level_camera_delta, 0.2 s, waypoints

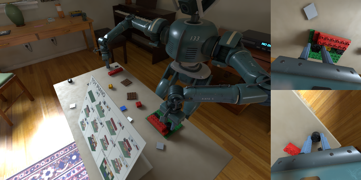R -260 611 1018, 0 100 0, -9 0 100, 30. L 148 586 392, 0 100 0, -61 0 79, 37. Base. Camera 633, -2 66 75, 100 4 0

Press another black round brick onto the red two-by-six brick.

R509466485500477500488 L509471501500487500500 B500500500
